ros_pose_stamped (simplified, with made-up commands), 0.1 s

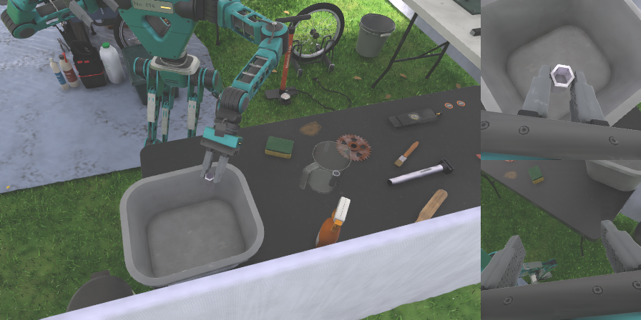R 316 -57 424, 24 74 -63, 96 -30 1, 94. L 674 381 221, 70 -13 -70, -19 -98 0, 27. Camera 1148 562 944, -60 -13 -79, -23 97 2
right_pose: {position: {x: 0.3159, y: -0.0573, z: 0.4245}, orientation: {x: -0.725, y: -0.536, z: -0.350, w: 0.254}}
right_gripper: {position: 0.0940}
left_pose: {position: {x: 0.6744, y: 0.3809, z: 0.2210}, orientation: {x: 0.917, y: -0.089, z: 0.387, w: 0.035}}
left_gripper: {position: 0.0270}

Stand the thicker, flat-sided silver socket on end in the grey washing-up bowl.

right_pose: {position: {x: 0.3159, y: -0.0573, z: 0.4244}, orientation: {x: -0.725, y: -0.536, z: -0.350, w: 0.254}}
left_pose: {position: {x: 0.6849, y: 0.3791, z: 0.1975}, orientation: {x: 0.917, y: -0.089, z: 0.386, w: 0.035}}
left_gripper: {position: 0.0000}
